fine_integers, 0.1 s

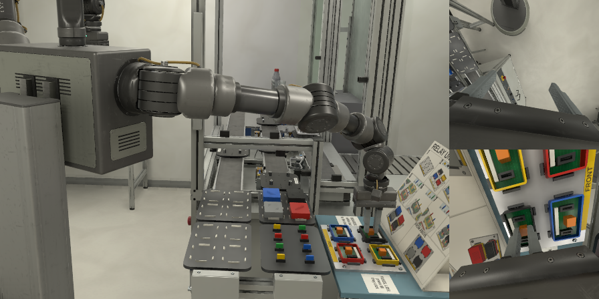R 561 -617 29, 1 0 -100, -49 87 0, 15. L 374 293 437, 0 0 -100, 0 100 0, 110. Base. Camera -732 -928 598, 82 52 -26, 54 -84 2
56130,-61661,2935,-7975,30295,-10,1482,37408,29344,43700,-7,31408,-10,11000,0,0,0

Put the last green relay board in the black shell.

56019,-61746,2618,-7982,30374,42,0,37544,29268,43696,-8,31416,1,11000,1,0,2
